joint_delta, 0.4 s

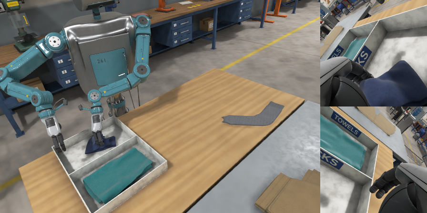R joints 27 69 -41 118 38 -58 49, 449 -342 931, 0 0 -100, 100 0 0, 59, tips 15 10 125, 21 84 126, 4 84 125. L joints 52 -15 -89 68 11 -77 78, 402 -177 845, 0 0 -100, -98 22 0, 55, tips 15 -12 124, 21 -81 125, 4 -81 126. Torso joints 370. Base. Camera 1301 -170 1594, -77 29 -57, 41 91 -8

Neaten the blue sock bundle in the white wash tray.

R500500500500500500500501t500500500i500500500m500500500 L500500500500500500500445t503459490i499531493m500520496
